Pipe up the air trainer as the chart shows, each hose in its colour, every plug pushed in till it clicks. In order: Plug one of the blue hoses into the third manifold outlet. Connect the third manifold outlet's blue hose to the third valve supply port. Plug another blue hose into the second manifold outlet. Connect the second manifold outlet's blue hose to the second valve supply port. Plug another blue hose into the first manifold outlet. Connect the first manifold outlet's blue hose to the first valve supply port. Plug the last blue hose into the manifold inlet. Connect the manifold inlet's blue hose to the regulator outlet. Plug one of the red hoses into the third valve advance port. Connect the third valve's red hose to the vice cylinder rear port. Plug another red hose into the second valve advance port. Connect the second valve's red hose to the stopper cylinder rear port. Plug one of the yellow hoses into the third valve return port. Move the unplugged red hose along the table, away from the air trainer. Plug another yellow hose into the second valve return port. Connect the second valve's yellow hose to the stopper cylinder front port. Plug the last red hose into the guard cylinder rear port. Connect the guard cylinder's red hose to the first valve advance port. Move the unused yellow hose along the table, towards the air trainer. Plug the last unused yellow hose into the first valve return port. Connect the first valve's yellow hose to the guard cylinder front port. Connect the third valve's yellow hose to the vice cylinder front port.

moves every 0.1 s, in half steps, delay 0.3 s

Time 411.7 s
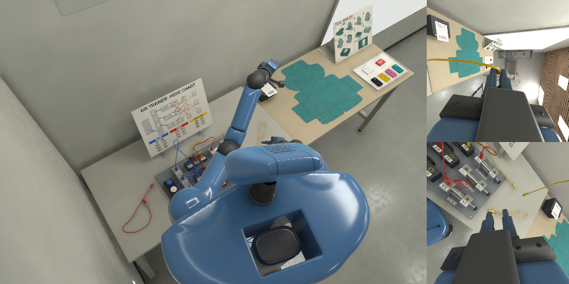C558 R585840463453574548510450586022e601852377 L592753523553532578541409509011e534782419

hold
hold
hold
hold
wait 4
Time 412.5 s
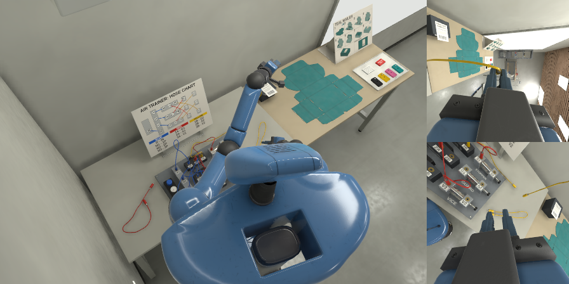C558 R585840463453574548510450586022e601852377 L592753523553532578541409509011e534782419

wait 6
L502502500
L504508501
L507516503
L507524503
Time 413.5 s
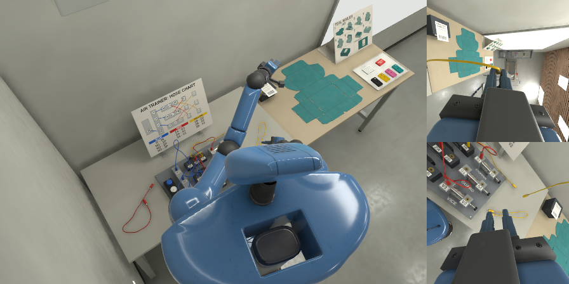C558 R585840463453574548510450586022e601852377 L592753523553532578541409509011e534782419

L509534502
L509540504
L509552502495500505500
L506562499492502510500
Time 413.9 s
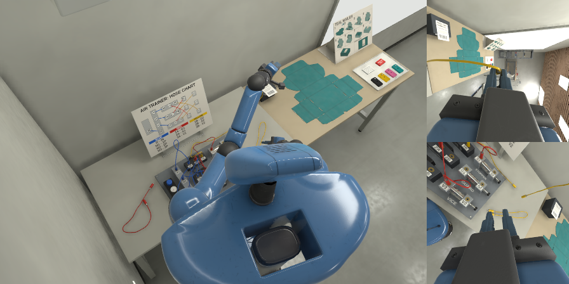C558 R585840463453574548510450586022e601852377 L593757523553532578541409509011e534784418

L498568492488502512500
L491574485484502513500
L483576477483504516500
L472576469483504516500
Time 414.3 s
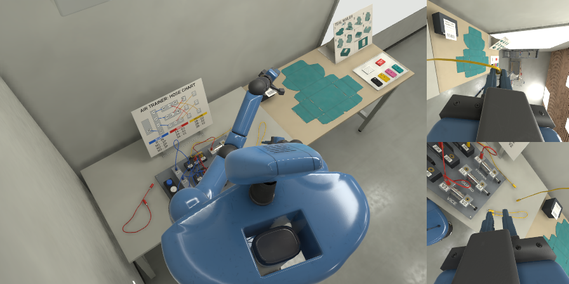C558 R585841463453574548510450586022e601852377 L595769523552538576545412513011e535788417

L462574460481504518500
L454574450479504518500
L446570441477504519500
L441566436477504521500
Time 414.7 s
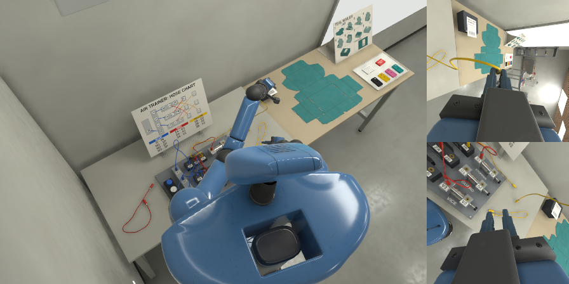C558 R585841463453574548510450586022e601852377 L590787518549553569556420522011e533795415

L436558431481504518500
L432554430485502515500
L430550430490502512500
L432546430496500509500
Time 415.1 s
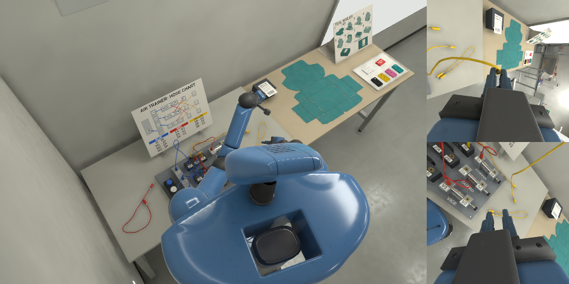C558 R585840463453574548510450586022e601852377 L578801505542570559567433532011e529806411

L432546430501500506500
L432546432507498503500
L430546432507496503500
L430546432507496503500
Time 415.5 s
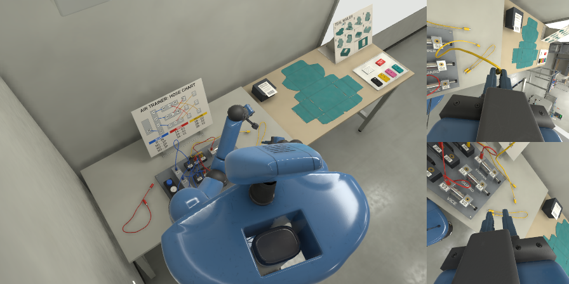C558 R585841463453574548510450586022e601852377 L563812489536575555572440535011e522820403

L432548434505496505500
L435552435502494510500
L435558437497490515500
L438562441492488522500
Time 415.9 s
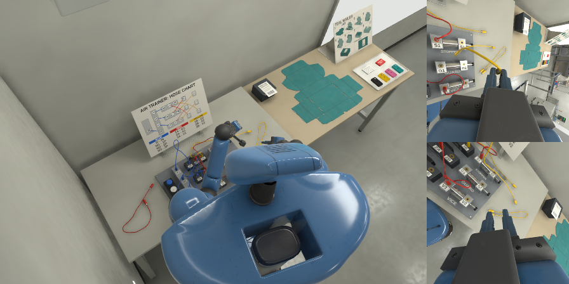C558 R585840463453574548510450586022e601852377 L547823474534573559573440533011e512835388

L441566448490486531500
L446570453489484539500
L452572462489482551500
L457574468489480557500
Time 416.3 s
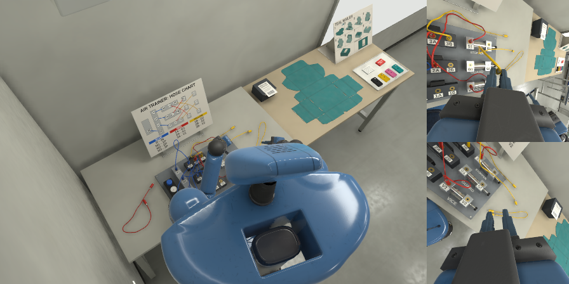C558 R585840463453574548510450586022e601852377 L533836461519579559577451540011e506845372

L465572474492482554500
L474568481494488544500
L483564487497494525500
L490562490
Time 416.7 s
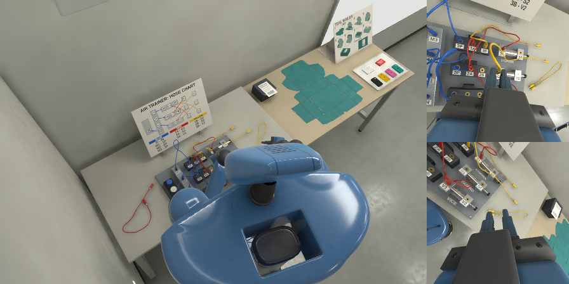C558 R585840463453574548510450586022e601852377 L523852453480583552583486554011e507848362

L493556493
L495546495
L497534496
L499524496
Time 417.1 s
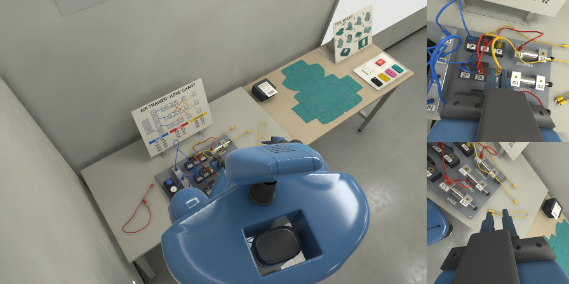C558 R585840463453574548510450586022e601852377 L519867450465579550582500558011e506850356

L500514498
L500508500
hold
hold
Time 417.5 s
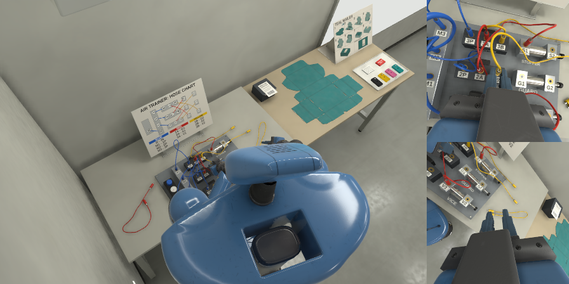C558 R585840463453574548510450586022e601852377 L519874449465580550582500558011e504850352

hold
L500504498502500500500
L500508500
L500508500502500502500
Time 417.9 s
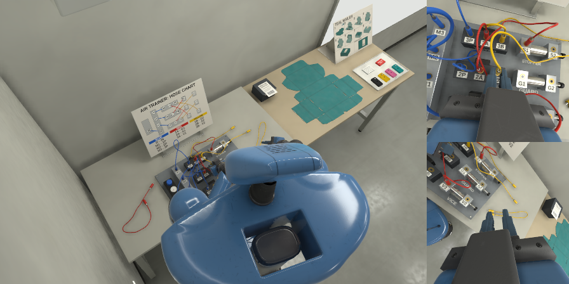C558 R585840463453574548510450586022e601852377 L518874449465580550582500557011e504850352

L502508500
L502510500
L500510500
L500512498
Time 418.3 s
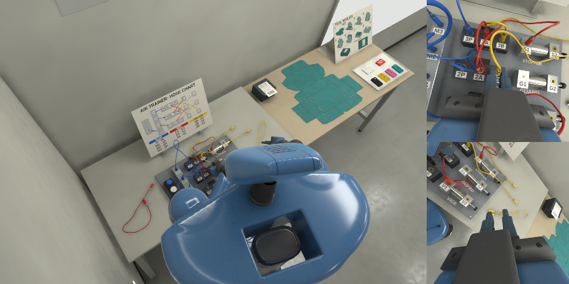C558 R585840463453574548510450586022e601852377 L519876449465579551582499557011e504851351

L500512498
L500510498
hold
hold
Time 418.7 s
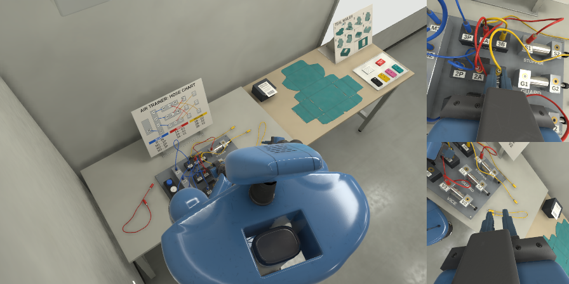C558 R585840463453574548510450586022e601852377 L519878449465578551582499557011e503851350

L500516498
L499524496
L499526496
L497528496
L498514498
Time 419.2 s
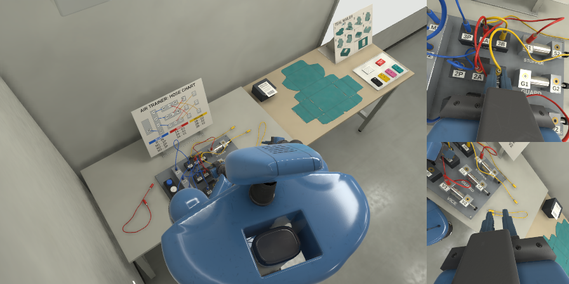C558 R585840462453574548510450586022e601852377 L519879449465578552582499558011e503851350

L498504498
L498502498
L500500498
hold
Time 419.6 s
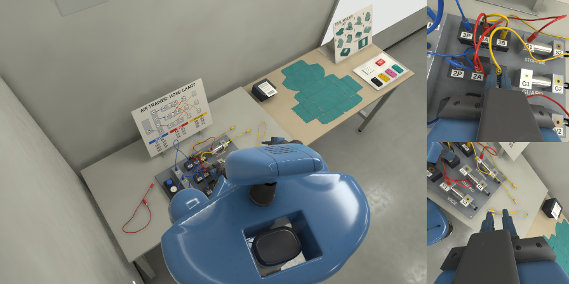C558 R585840462453574548510450586022e601852377 L519880449464577553582499557011e503851349

hold
L500500498500500500511
hold
R500500500
L500500500
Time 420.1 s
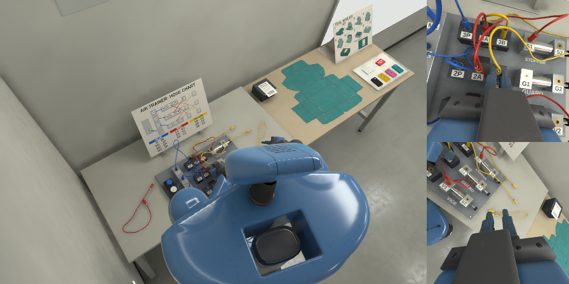C558 R585840463453574548510450586022e601852377 L519880449465578551582499557011e503851350

R499504506499500496511 L502496498
R497512517498498488500 L505486493
R493526538497496474500 L511472484496500499500
R489540561496494458500 L519458472491500494500
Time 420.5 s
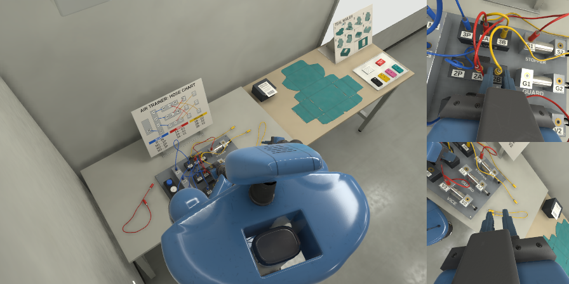C558 R585841463453574548510450586022e601852377 L519880449465578551582499557022e503851349

R487550580494492446500 L524444467486500489500
R484556589493490440500 L526436466478500482500
R484556595494490436500 L525436471478502470500
R486554594493490434500 L523440479483504452500
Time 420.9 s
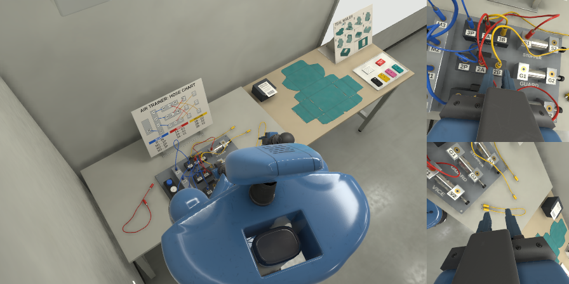C558 R584848473471585544495453588033e600851385 L522873444468582548582499557022e504851350

R485552592494490436500 L520444488490504439500
R485550592496490436500 L518446497498502435500
R484546589497490440500 L514446499504500436500
R486542578496490446500 L513448502505500442500
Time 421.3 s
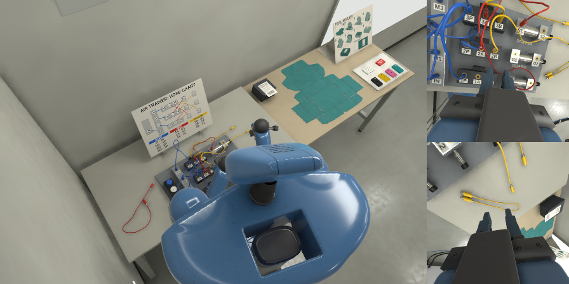C558 R580860494511592537468468589033e592846403 L527859439494593536581483556022e505850356

R489538569495492452500 L511446502506498446500
R491542557497494462500 L506438501506494448500
R494548544499494472500 L500428498506492448500
R497548525501496484500 L479426496504488446500
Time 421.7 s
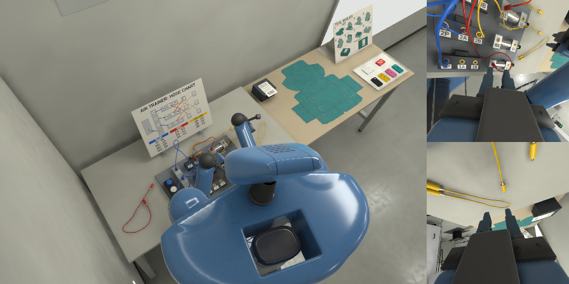C558 R577870512547581535452490587033e581838417 L530847439536585538565448555022e501850356

R500542508 L456432494502484447500
R500530500 L429454489499476453500
R502518498 L405482484494470460500
L391504482489462465500
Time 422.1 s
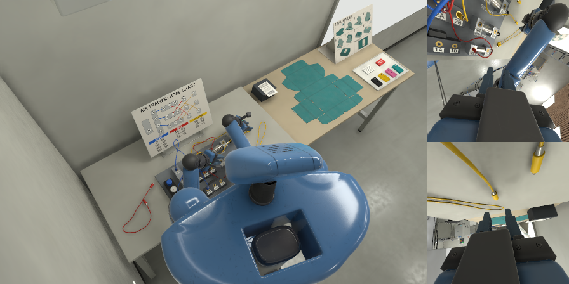C558 R576880521560571536448501585033e574829427 L527832438563563545534425557022e496850355

L381520484484454470500
L377528483479452474500
L375528483477450476500
L375530483477448476500
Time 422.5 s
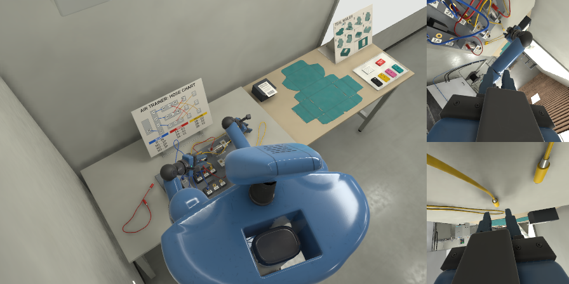C558 R576884520560572536448500585033e574828427 L506829435566547559496424565022e494851345

L374532481477448474500
R500500500 L374530481476452472500
L372530480476454470500
L374532479476460468500
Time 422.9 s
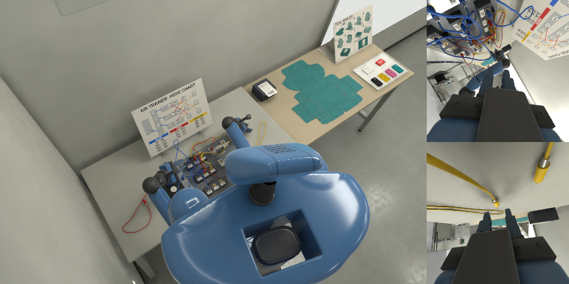C558 R576884520560572536448500585033e574829427 L479835431550546573456440567022e496852340

L378532479475466466500
L388538479473474464500
L402544478470482463500
L428550483476488470500
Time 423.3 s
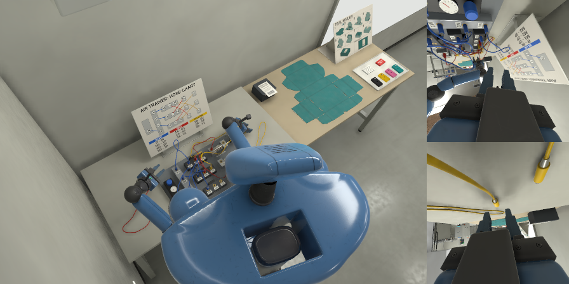C558 R576884520560572536448500585033e574829427 L451841426537549579425466557022e490851343

L453554489482492479500
L476548492490496488500
L491538498
L500526500
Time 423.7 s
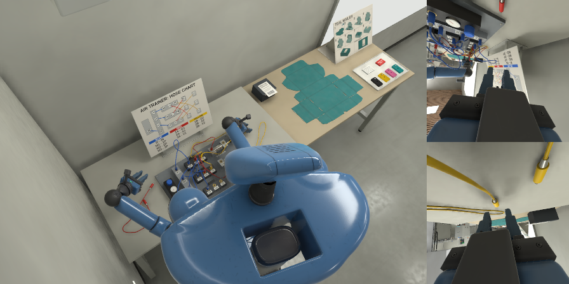C558 R576884520560572536448500585033e574828427 L432851422541553574414496550022e477849348

L502514500
L500506500
hold
hold
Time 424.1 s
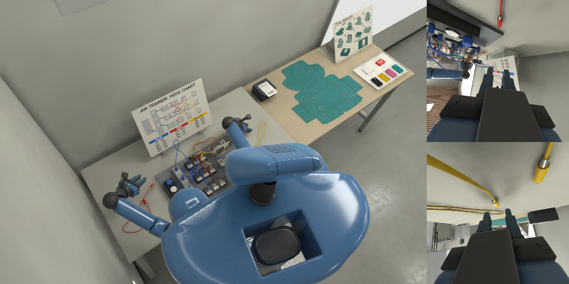C558 R576884520560572536448500585033e574828427 L430858422542553573413501549022e476849348

R500500500500500500490
R500504500501498496500
R502506500504496491500
R500508500508496490500
R500508500508496490500
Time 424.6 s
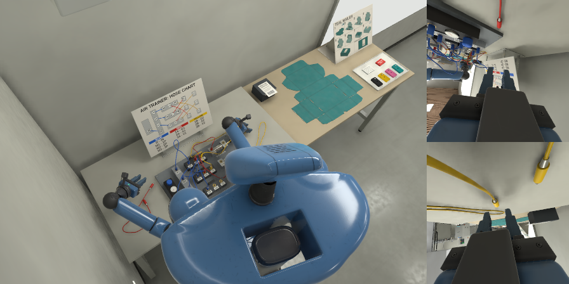C558 R576884520560572536448500585033e574828428 L430858422542554573413501549022e476849348

R502508500506496489500
R502508500504498491500
R500508500
R500510500
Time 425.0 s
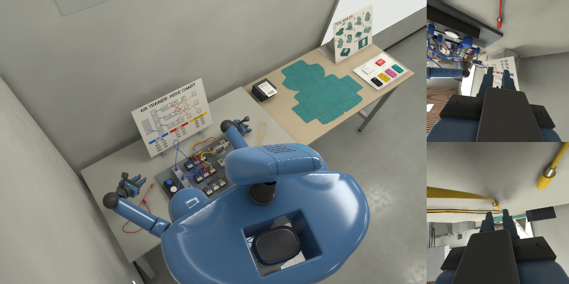C558 R576886521563565541446500584023e573829426 L430858422542554573413501549022e476849348

R502512500
R502512500
R500510500
R500508500
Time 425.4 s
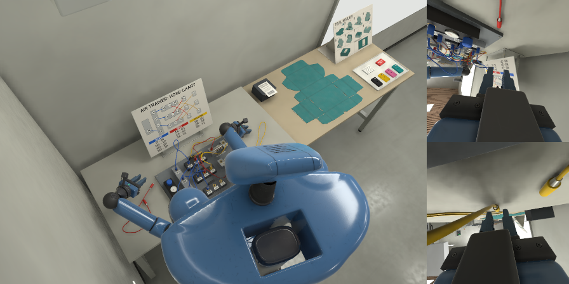C558 R576888521566562543445500583023e572828427 L430858422542554573413501549022e476849348

hold
hold
R500498500500500500477
hold
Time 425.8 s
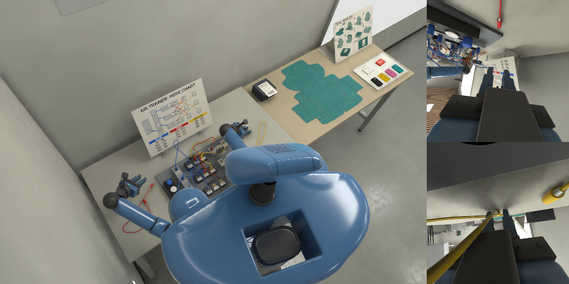C558 R576890520566562543445500583023e572827428 L430858422542554573413501549022e476849348

hold
hold
hold
hold
hold
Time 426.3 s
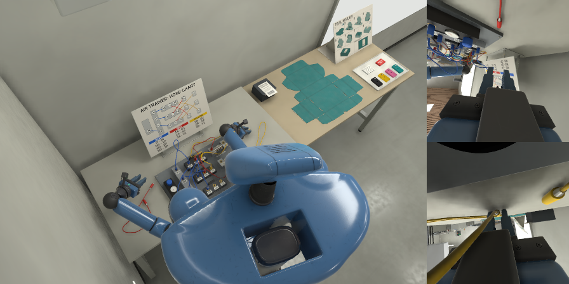C558 R576890521566562543445500583013e572827428 L430858422542554573413501549022e476849348

hold
R498488500
R498474500
R496460501
R494448501501504504500
R490442500505518524500
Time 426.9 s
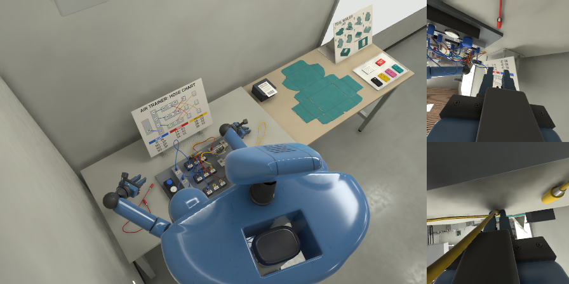C558 R576889521566562543445500583012e572828427 L430858422542554573413501549022e476849348

R485440497507532546500
R480440494507534556500
R476440492507530556500
R472434491509522555500
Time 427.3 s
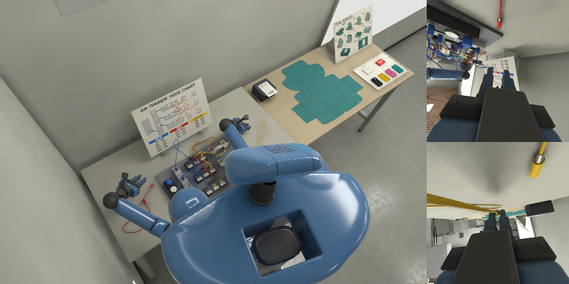C558 R575879521563566540450495586012e573829426 L430858422542554573413501549022e476849348

R466428490513516557500
R457426486515514558500
R449426477514510561500
R443432466510504561500
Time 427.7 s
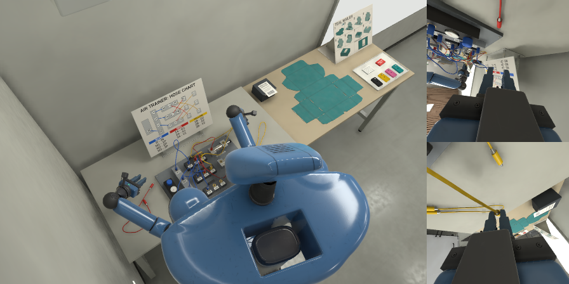C558 R569865519538586534477473594012e577830427 L430858422542554573413501549022e476849348

R436448453505500560500
R434476441497498560500
R437504435487498558500
R443534436474498554500
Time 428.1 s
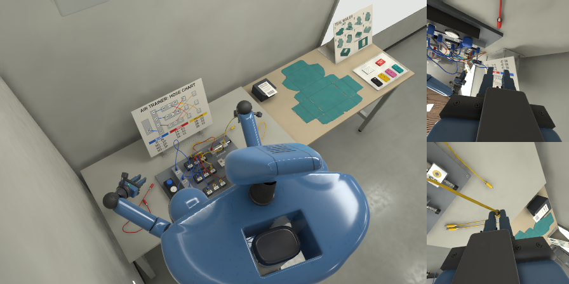C558 R558849514500591542499458591012e581834423 L430858422542554573413501549022e476849348

R452556442461496550500
R465566456456496545500
R476570468459500539500
R484568481476502523500
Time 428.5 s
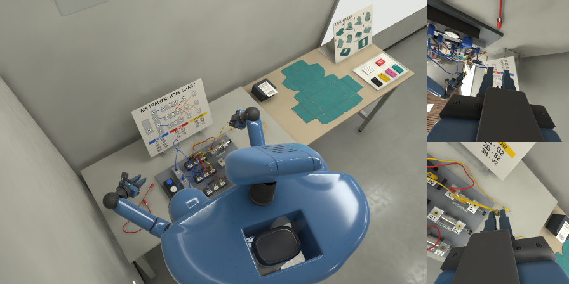C558 R544849501462586534514469594012e586840415 L430858422542554573413501549022e476849348

R491564487491500508500
R494550491
R495536495
R498524498
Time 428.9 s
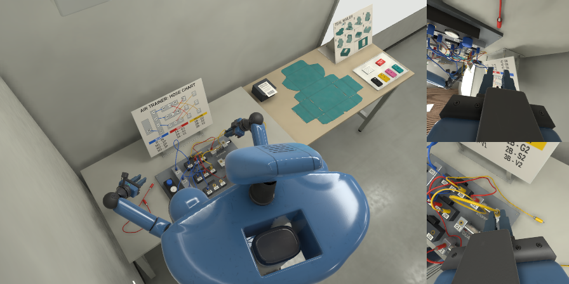C558 R538863493439579511517500598012e591842413 L430858422542554573413501549022e476849348

R500514500
R502506500
hold
hold
